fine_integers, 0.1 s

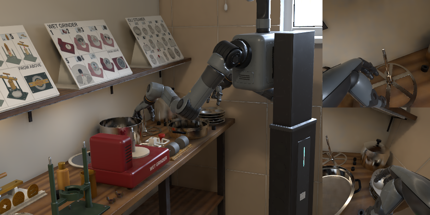R 463 -131 954, 5 33 -94, 96 -28 -4, 46, tips 16 4 124, 27 89 125, 6 44 75, -13 40 67. L 661 201 891, 10 -34 -94, -91 -41 5, 57, tips 17 -12 124, 27 -85 125, 6 -86 124, -16 -85 121. Base. Camera -1095 1672 1473, 72 -65 -22, -68 -74 -4
46283,-13147,95373,-23086,-17255,-3599,4611,1626,368,12373,2737,8869,12516,560,4388,7485,-1312,4039,6672,66130,20066,89077,24260,-15507,3973,5685,1677,-1186,12380,2701,-8473,12488,560,-8570,12448,-1602,-8525,12115,0,0,0

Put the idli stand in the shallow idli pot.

46270,-13126,95352,-23084,-17240,-3616,4586,1641,378,12376,2735,8889,12515,560,4390,7496,-1318,4039,6682,69650,19463,88557,24912,-15138,4376,5191,1677,-1086,12380,2701,-8573,12487,560,-8470,12448,-1614,-8359,12113,4,0,5
